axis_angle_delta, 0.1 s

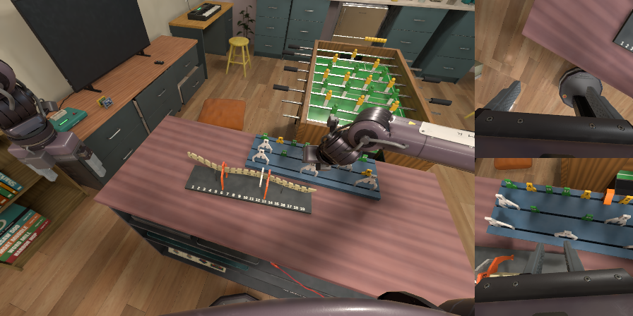R 528 -308 162, 52 -9 -85, -17 -99 0, 32. L 471 366 266, 0 0 -100, 0 -100 0, 110. Base. Head -7 50. Camera 132 -9 679, 64 -7 -77, -11 -99 0

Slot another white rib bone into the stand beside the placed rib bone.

right position: 0.2 -1.6 -0.7; rotation: -0.04 0.01 -1.00 8.8
left position: 0.0 0.0 0.0
base: 0.0 0.0 0.0
